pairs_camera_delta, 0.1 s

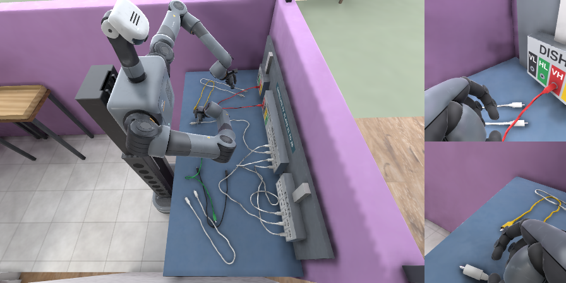R -95 -136 1221, -36 60 71, -13 -79 60, 8, tips 17 29 108, 26 64 109, 6 44 75, -13 40 67. L 137 -351 1215, 42 58 70, -11 79 -60, 6, tips 17 -31 108, 25 -62 109, 6 -44 75, -13 -41 67. Base. Camera 984, -4 -53 -85

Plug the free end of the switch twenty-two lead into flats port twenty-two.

R: position x=-9 y=+18 z=+18 rotation rx=+0.0 ry=-0.2 rz=-0.4 grip=-1 thumb thumb_x=+0 thumb_y=-1 thumb_z=+0 index index_x=+0 index_y=+0 index_z=+0 middle middle_x=+0 middle_y=+0 middle_z=-1 ring ring_x=+0 ring_y=+0 ring_z=+0 | L: position x=+0 y=+0 z=+0 thumb thumb_x=+0 thumb_y=+0 thumb_z=+0 index index_x=+0 index_y=+0 index_z=+0 middle middle_x=+0 middle_y=+0 middle_z=+0 ring ring_x=+0 ring_y=+0 ring_z=-1 | base forward=+0 left=+0 turn_left=+0.0
